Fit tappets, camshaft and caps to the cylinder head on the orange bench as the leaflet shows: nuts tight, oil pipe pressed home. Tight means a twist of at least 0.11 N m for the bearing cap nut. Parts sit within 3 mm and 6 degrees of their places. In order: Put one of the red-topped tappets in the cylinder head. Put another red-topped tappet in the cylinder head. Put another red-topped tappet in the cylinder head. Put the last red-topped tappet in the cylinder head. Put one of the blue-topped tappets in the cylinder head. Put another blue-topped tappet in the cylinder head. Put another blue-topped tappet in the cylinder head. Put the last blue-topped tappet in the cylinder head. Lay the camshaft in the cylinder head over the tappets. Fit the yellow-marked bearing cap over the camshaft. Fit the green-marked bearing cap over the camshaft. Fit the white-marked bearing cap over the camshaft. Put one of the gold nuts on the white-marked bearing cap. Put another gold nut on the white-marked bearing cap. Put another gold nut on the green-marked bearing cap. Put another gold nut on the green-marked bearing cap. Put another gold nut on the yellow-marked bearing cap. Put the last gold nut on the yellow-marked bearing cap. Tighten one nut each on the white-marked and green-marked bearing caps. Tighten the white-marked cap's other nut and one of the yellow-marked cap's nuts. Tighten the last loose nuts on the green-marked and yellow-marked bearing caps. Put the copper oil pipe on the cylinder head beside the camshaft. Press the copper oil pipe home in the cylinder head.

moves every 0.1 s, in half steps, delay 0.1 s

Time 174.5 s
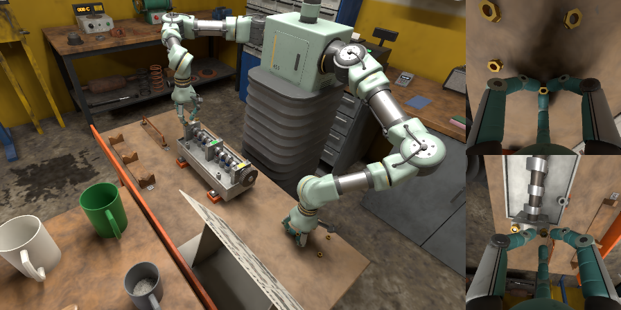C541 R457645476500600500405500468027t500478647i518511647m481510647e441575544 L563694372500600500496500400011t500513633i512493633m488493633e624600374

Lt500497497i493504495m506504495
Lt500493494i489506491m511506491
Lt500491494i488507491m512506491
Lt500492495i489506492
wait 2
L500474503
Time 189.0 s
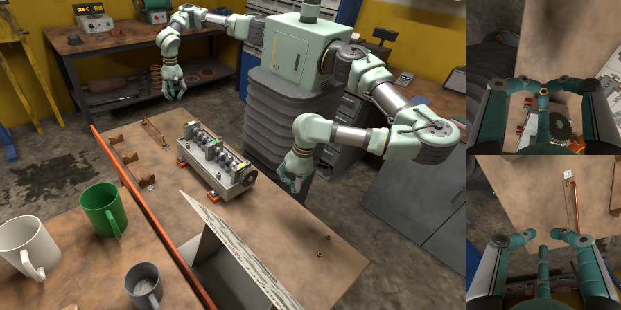C541 R436642523500600500402500521027t500478647i518511647m481510647e454574591 L551654399500600500493500400009t500513631i511494631m489494631e614586369

R462510595502530501500 L374450586500506500500
R473512568502522501500 L373450585500506500500
R486512537 L374450583500506500500
R495504516500506500500 L374450583
L374450583502506501500
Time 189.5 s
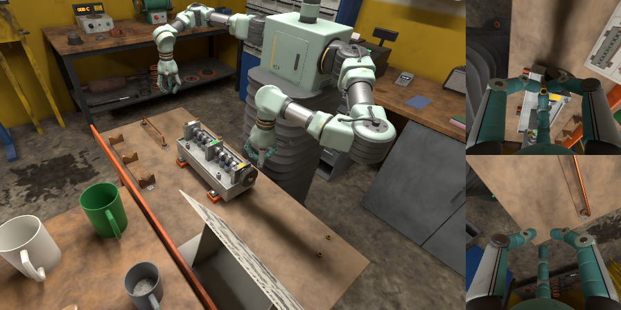C541 R430645537500600500407500536027t500478647i518511647m481510647e460575600 L523644417500600499489500401009t500513631i511494631m489494631e576585371

L376450585502506501500
L374454586502506501500
L374464586500506500500
L373486585
L382510580500506500500
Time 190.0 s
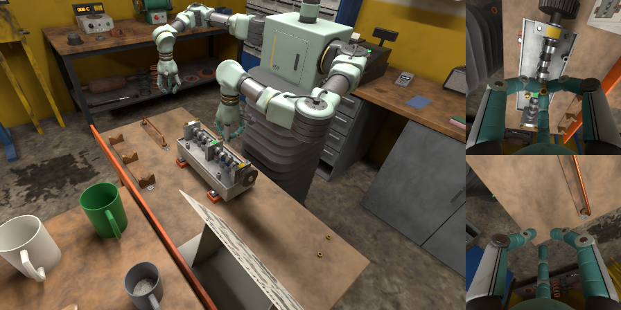C541 R430644537500600500407500536027t500478647i518511647m481510647e461575600 L496636435501600500485500401009t500513631i511494631m489494631e545580386

L409542563
L442564540
L472566519
L493552505500500503500
L503530500
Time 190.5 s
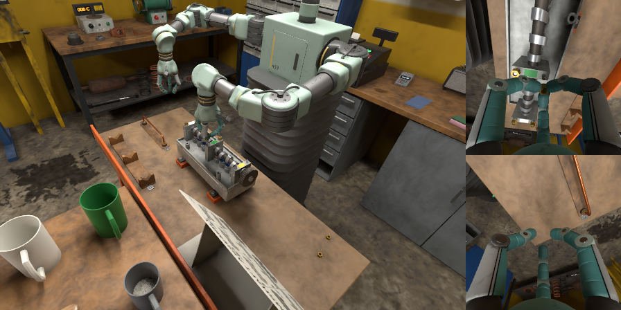C541 R430645537500600500407500536027t500478647i518511647m481510647e460575600 L482647444501600500483500401009t500513631i511494631m489494631e534587397

L503514500
hold
L502500501
hold
hold
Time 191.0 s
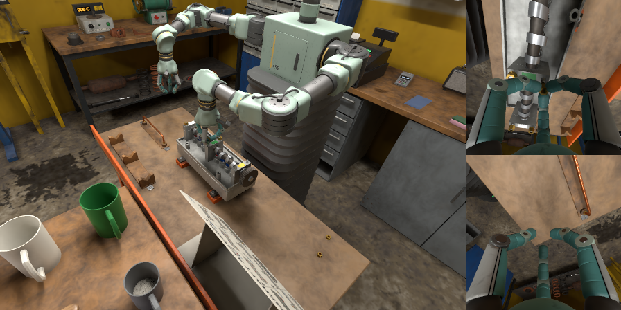C541 R430644537500600500407500536027t500478647i518511647m481510647e461575600 L482649444500600500483500401009t500513631i511494631m489494631e534588397

hold
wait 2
R504496498 L506498499
R505496497 L507498498
hold
hold
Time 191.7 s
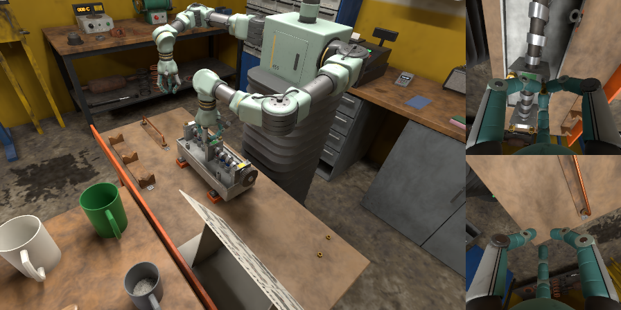C541 R430644537500600500407500536027t500478647i518511647m481510647e460575600 L483649444500600500483500401009t500513631i511494631m489494631e535588397

hold
hold
L503504500
L504510501
L506514499
L506512499
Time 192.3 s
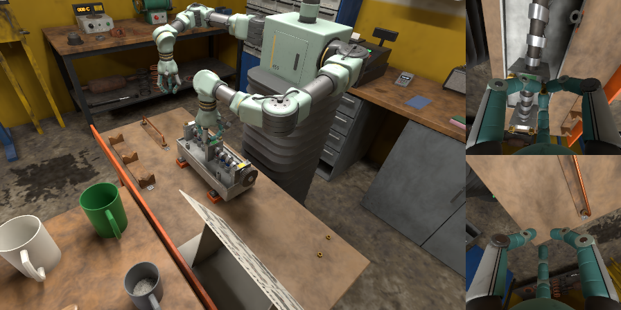C541 R430644536500600500407500536027t500478647i518511647m481510647e460575600 L483650444500600500483500401009t500513631i511494631m489494631e535590397

L504510498
L503510500
L503510500
hold
L503506500t500493496i490506493m509505495
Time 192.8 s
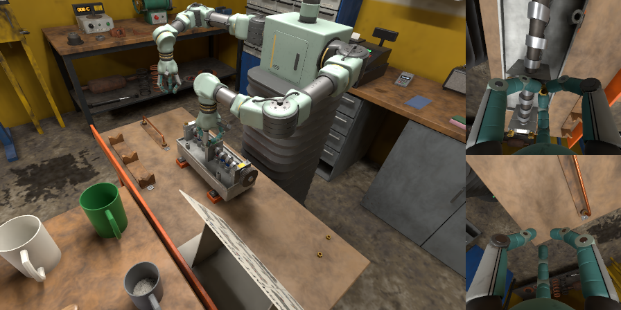C541 R430644536500600500407500536027t500478647i518511647m481510647e460575600 L483652444500600500483500401008t500513631i511494631m490494629e535590397

hold
L503506500500500500500
hold
L506498499t500496498i494503496m505503497
Lt500501500i500501500m501500500
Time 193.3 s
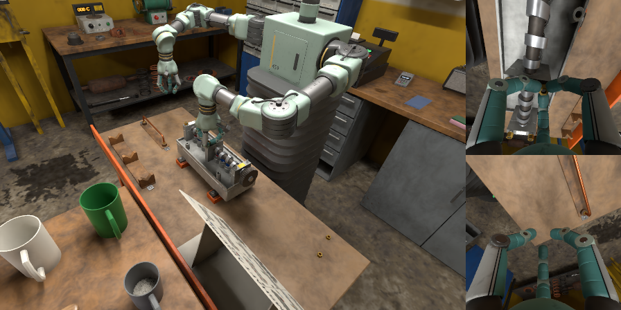C541 R430644536500600500407500536027t500478647i518511647m481510647e460575600 L483653444500600500483500402008t500513631i511494631m490494631e535591397

Lt500502500i501500500m499500500
Lt500503500i503499500m499499499
Lt500503500m498499499
Lt500502500i502499500
hold
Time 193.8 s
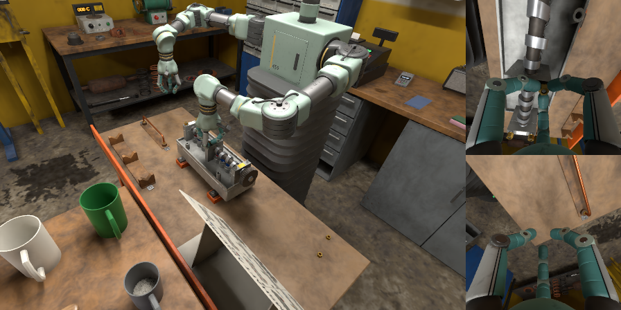C541 R430644536500600500407500536027t500478647i518511647m481510647e460575600 L483653444500600500483500401015t500517631i513493631m486492631e535591397

Lm500500499
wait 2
L504474498t500503500i504497500m496498500
L509448495t500504501i505497501m496498501
L533420478500502500500t500504501m496498502
L561414459500504500500
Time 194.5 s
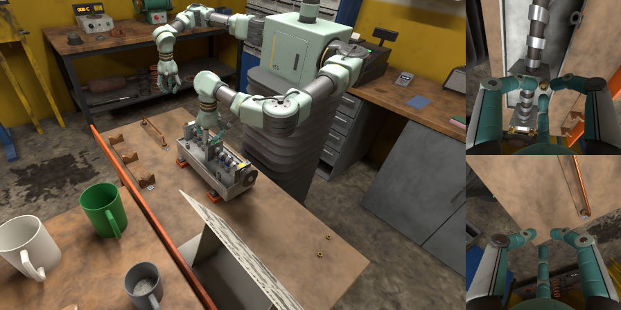C541 R430644536500600500407500536027t500478647i518511647m481510647e460575600 L484647443500600500483500402024t500521632i518490632m483490631e536587395

L595434436500506500500i501499501
L619462419500506500500m499499501
L634494410500506500500
L636514407500506500500
L637526410501508498500
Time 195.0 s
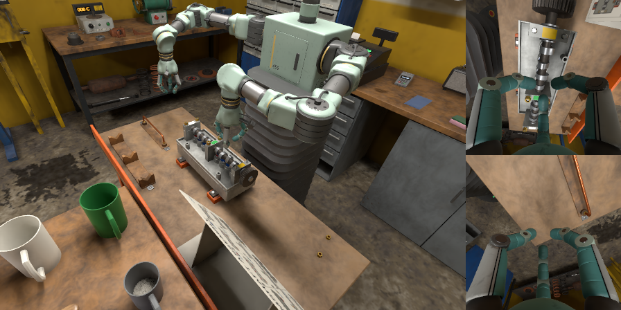C541 R430644536500600500407500536027t500478647i518511647m481510647e460575600 L507639427499600500479500402027t500522632i519489633m481489633e558582378

L635530411501508498500
L635530411501508498500
L634530410500506500500
L635532408498506499500
L637532410498506499500
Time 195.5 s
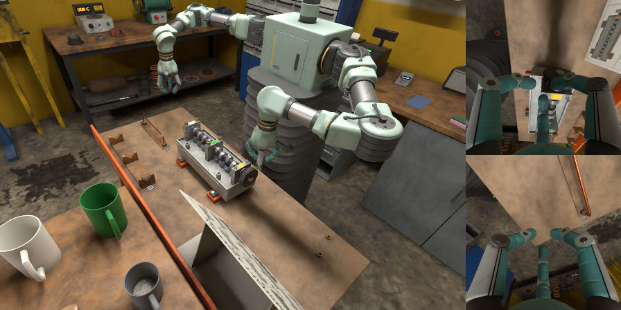C541 R430644536500600500407500536027t500478647i518511647m481510647e460575600 L535646408499600500473500404027t500522632i519489633m481489633e594583368

L635532408498508499500
L634532410500508500500
L634532410500508500500
L634534410500506500500
L633542412498506499500
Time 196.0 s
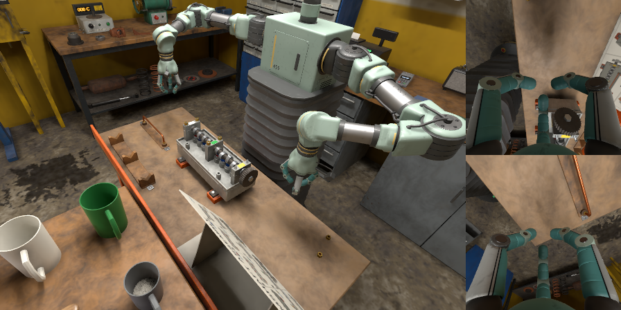C541 R430644536500600500407500536027t500478647i518511647m481510647e460575600 L563654388500600500468500405027t500522632i519489633m481489633e631582373

L627554415498506499500
L617574422500506500500
L605594430500506500500
L581610447
L557612464
